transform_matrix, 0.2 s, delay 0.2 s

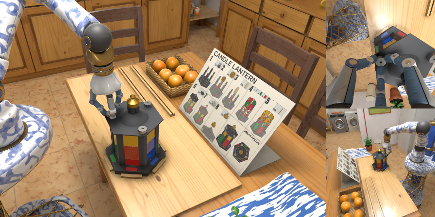R 306 -250 203, 2 -3 -100, 52 -86 3, 19, tips 0 -17 146, 16 9 146, -14 9 145. Base. Camera -147 -806 763, 63 48 -61, 62 -78 3
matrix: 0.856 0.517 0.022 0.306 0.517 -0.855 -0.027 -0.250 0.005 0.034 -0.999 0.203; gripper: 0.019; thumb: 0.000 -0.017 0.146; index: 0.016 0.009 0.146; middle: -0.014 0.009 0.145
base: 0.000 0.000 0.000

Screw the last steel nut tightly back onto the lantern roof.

matrix: 0.957 0.288 0.024 0.305 0.289 -0.957 -0.030 -0.250 0.014 0.036 -0.999 0.204; gripper: 0.004; thumb: 0.000 -0.005 0.140; index: 0.002 0.001 0.138; middle: -0.003 -0.001 0.138
